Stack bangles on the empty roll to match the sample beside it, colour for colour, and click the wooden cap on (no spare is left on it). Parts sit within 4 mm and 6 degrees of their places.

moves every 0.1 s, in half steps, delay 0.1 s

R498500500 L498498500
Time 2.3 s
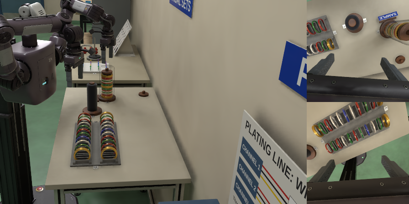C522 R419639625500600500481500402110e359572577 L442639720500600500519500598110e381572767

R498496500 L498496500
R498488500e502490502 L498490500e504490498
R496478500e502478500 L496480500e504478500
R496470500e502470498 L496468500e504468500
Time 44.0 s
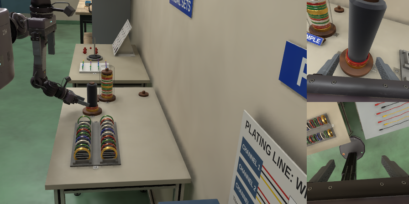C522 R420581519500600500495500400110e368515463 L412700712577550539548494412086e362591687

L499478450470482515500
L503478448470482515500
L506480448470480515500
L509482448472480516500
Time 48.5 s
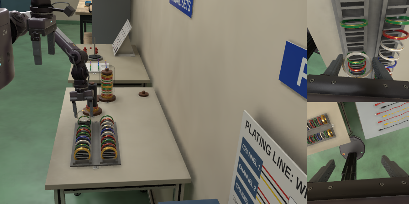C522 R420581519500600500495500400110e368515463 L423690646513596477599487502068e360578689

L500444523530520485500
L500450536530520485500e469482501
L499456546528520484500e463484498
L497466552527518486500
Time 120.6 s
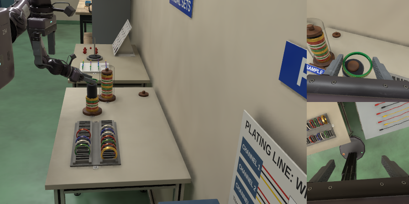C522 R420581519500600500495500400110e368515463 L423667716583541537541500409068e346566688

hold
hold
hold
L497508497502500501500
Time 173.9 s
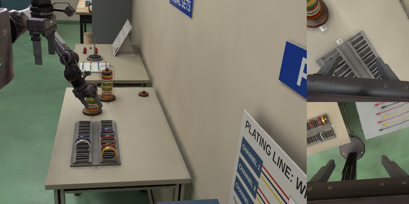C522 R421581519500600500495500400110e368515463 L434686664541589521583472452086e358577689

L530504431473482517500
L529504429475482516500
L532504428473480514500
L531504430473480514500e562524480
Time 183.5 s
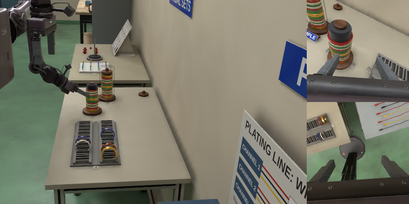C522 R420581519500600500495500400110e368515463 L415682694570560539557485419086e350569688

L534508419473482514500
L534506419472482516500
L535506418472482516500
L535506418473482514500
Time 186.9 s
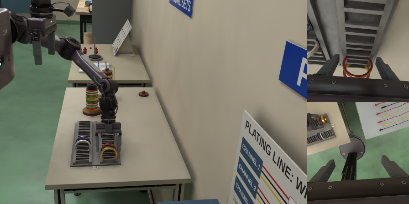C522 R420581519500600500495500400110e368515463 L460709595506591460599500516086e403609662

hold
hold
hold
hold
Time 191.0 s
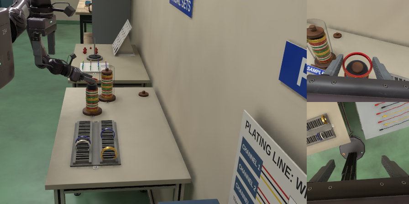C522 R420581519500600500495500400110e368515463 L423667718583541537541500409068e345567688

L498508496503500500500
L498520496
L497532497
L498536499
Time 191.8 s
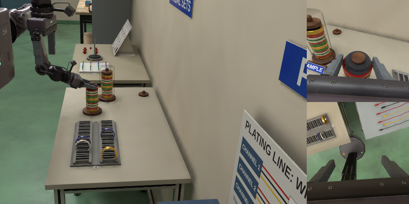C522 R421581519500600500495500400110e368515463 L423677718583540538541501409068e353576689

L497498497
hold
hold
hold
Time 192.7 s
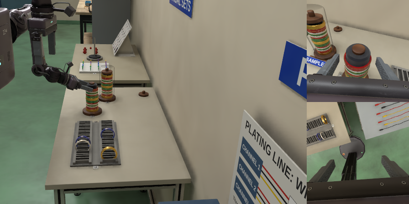C522 R421581519500600500495500400110e368515463 L417678715582542539542500409086e353575689

L494510418474482513500
L523510414473482514500
L535510412473482514500
L536510414473482514500
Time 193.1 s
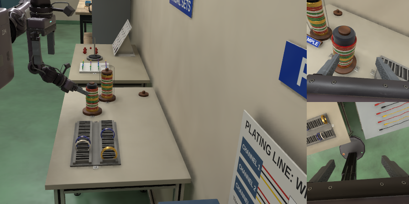C522 R420581519500600500495500400110e368515463 L415680698573557539554489417086e350569688

L533510414472482513500
L533510414472482513500
L535508412472482516500
L535506412472482516500
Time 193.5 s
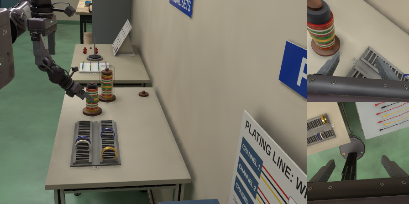C522 R420581519500600500495500400110e368515463 L423683679561571535567478429086e350569688

L533506411472482516500
L533508411473482517500
L533506414475480516500
L532506415475480516500
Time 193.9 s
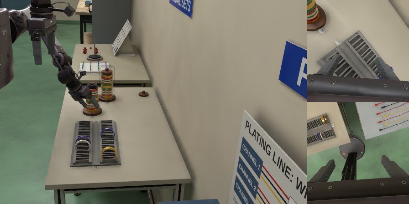C522 R420581519500600500495500400110e368515463 L431685660548584526578473444086e357577689

L530506414473482517500
L532506413472482516500e584538478
L532506413472480516500e584532472
L533506411473480514500e578532467
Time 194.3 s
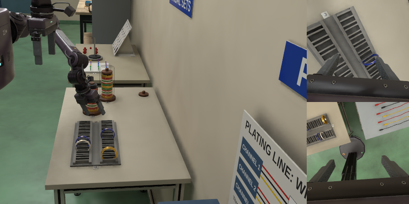C522 R420581519500600500495500400110e368515463 L439686641535593514588473461086e374587686

L533508411473480514500e570534464
L533506411473482514500
L533504411473482514500
L533504411473482514500
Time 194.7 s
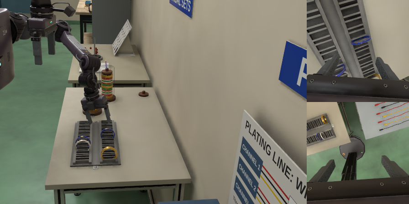C522 R420581519500600500495500400110e368515463 L447688622523597498595477480086e389594679

L533504411473482514500
L533506414473482514500
L532514415473482514500
L531524420474482513500
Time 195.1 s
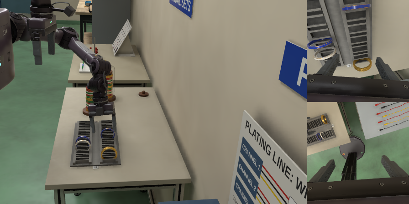C522 R420581519500600500495500400110e368515463 L455689602513597481599486498086e400600670

L524538435476484511500
L516548454478486511500
L508552473484488507500
L503552487489492504500
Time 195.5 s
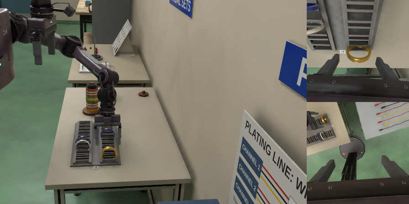C522 R420581519500600500495500400110e368515463 L461698588507593465599497512086e405607661

L499546494493496502500
L498536496e507510482
L497520497
L500504500
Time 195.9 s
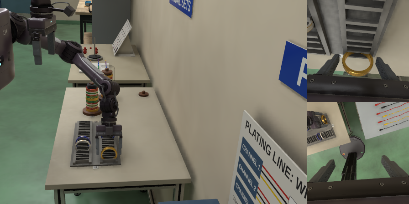C522 R420581519500600500495500400110e368515463 L462708586506591459599501516086e406612657

hold
hold
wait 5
L497498500500500500478
hold
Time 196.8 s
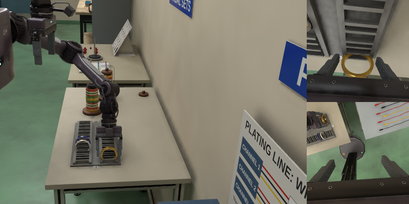C522 R420581519500600500495500400110e368515463 L462709586506591460599501516086e406612656

hold
hold
hold
hold
hold
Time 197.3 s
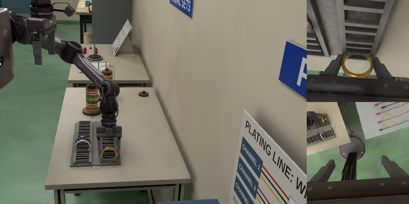C522 R420581519500600500495500400110e368515463 L462709586506591460599501516070e406612656

hold
L498484499501500498492
L498458499
L499432502505504497500
L495418506516512493500
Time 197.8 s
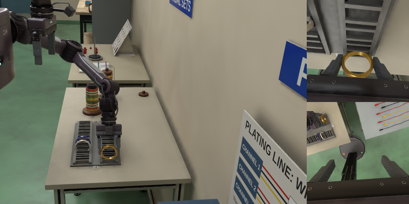C522 R421581519500600500495500400110e368515463 L462705586507591460599500516070e406610658

L492416522526518487500
L485422544527520486500
L479438568527520486500
L472456586530520485500
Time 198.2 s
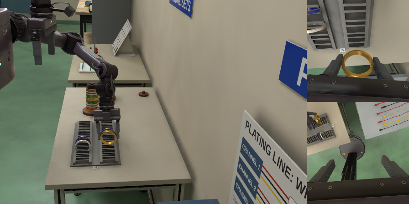C522 R420581519500600500495500400110e368515463 L461687591511596474599490504070e406602663

L469470593530520485500
L469478596530520485500
L469484596530518485500
L470484594528518484500
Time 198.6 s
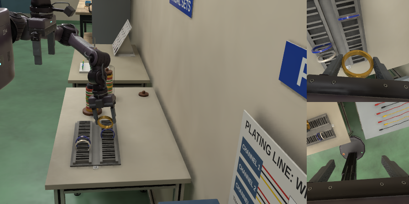C522 R420581519500600500495500400110e368515463 L455680611520598493597479485070e398594673

L470484594527520486500
L469484593528520487500
L469484593530520485500
L470482594528520484500
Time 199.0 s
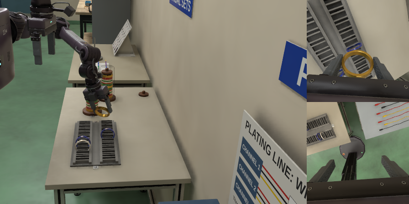C522 R420581519500600500495500400110e368515463 L449677632531595510590474466070e384589682

L470482594528518484500
L469484593528518484500
L470484591528520484500
L471482590528522484500e401452505
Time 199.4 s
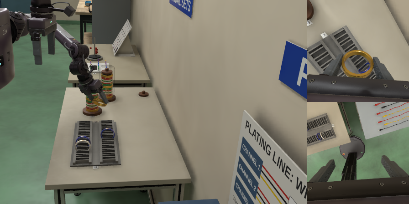C522 R420581519500600500495500400110e368515463 L443673654544586525581474448070e365580688

L470480591528520484500
L470480591528520481500
L470482591529520483500
L472482593529520483500
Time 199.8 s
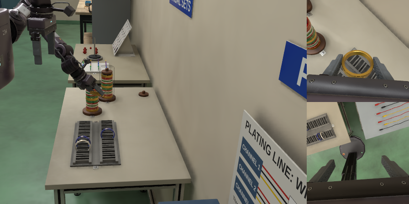C522 R420581519500600500495500400110e368515463 L436670674558574534569478431070e345569688

L472484593528520484500
L472484593529520483500e493486497
L471488587528520484500
L473492578525518484500
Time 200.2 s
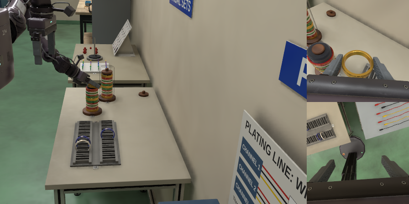C522 R420581519500600500495500400110e368515463 L430667695571559539555487418070e340562686

L476498568523516488500
L481500559519512489500
L484502549515508491500
L484502539509506495500
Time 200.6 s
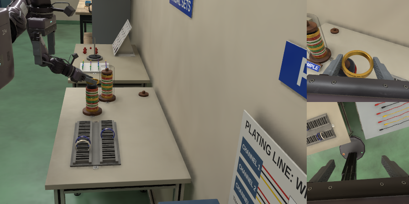C522 R420581519500600500495500400110e368515463 L425666712581545538544497410070e344564687

L489500527505502497500
hold
L497498500
L497498497500500500500
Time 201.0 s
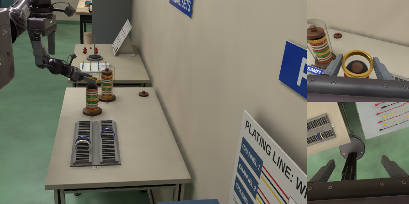C522 R420581519500600500495500400110e368515463 L423667718583541538541500409070e346567688

hold
hold
L497506497
L497518497
L498526496
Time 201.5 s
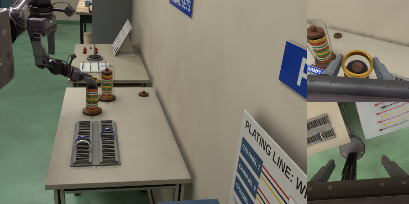C522 R420581519500600500495500400110e368515463 L423668718583541538541500409070e347567688

L498528496
L497526497
L497520497502500501516
L497510497
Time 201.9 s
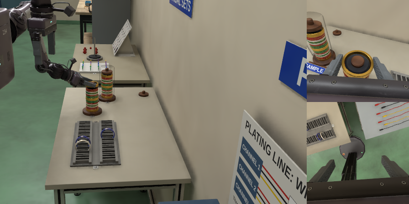C522 R420581519500600500495500400110e368515463 L423674718583541538541500409070e351573689

L497502497500500500500
hold
hold
hold
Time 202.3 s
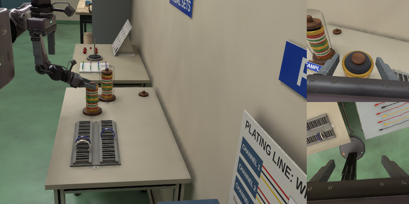C522 R420581519500600500495500400110e368515463 L423676718583541538541501409086e352574689

hold
hold
L498468499499504504500
L503436497498508509500e440434488
L513420480497512513500e425420478
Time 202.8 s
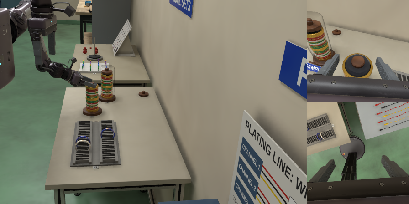C522 R421581520500600500495500400110e368515463 L423672718583543536539501408086e350571689

L530422460495518519500e437422473
L546442440495520522500
L560466425496522525500
L570484420496522525500
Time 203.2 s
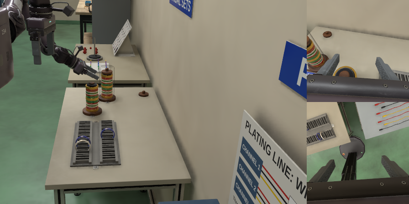C522 R420581519500600500495500400110e368515463 L431658708579556524527503404086e337555684

L568492421496520525500
L565496419494520523500
L561494418495520522500
L562494416495520522500
